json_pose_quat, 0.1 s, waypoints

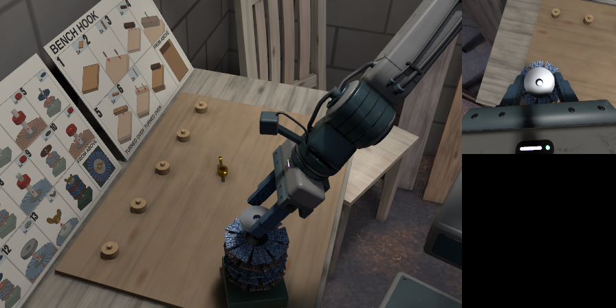R 384 491 197, 45 32 -83, 58 -82 0, 51. Base. Camera 118 955 767, 43 -63 -65, -82 -57 1
{"arm": {"position": [0.384, 0.491, 0.197], "rotation": [0.086, -0.913, -0.289, -0.276], "gripper": 0.051}, "base": [0.000, 0.000, 0.000]}

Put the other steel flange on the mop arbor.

{"arm": {"position": [0.384, 0.490, 0.186], "rotation": [0.082, -0.913, -0.289, -0.276], "gripper": 0.041}, "base": [-0.001, 0.000, 0.000]}
